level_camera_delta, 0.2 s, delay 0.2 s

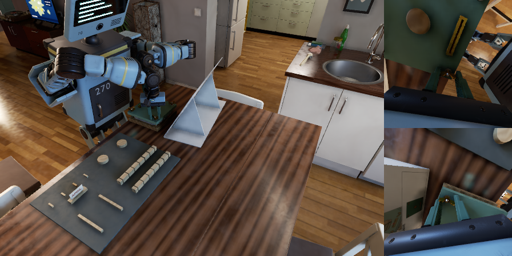R -182 703 966, 0 100 1, -100 0 -10, 29. L -236 703 1161, -1 100 0, -93 -1 37, 34. Base. Camera 780, 0 63 78, 100 0 0

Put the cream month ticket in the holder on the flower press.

R500498499500500500510 L500498500500500500510
